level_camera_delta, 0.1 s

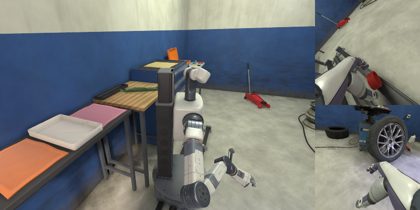R 509 846 731, 34 86 38, 79 -5 -61, 91, tips 15 -6 124, 24 99 126, 6 100 125, -10 40 66, -21 39 60. L 449 1230 1436, 1 100 0, -78 0 -62, 77, tips 15 -2 125, 23 -94 126, 7 -94 126, -10 -40 66, -21 -39 59. Base. Camera 1343, -1 41 91, 100 3 0

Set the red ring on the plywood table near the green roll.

R500500500500500500499t500500500i500499500m500500500r500500500l500500500 L499512500500500500497t500500500i500500500m500502500r500500500l500500500 B500500500
